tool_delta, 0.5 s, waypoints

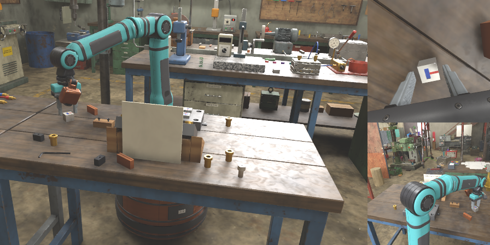R -465 483 1299, 0 100 0, 78 0 62, 52. Base. Camera 524, 2 36 93, 100 -5 0

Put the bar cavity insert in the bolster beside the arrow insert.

R500500510500500499500 B500500500
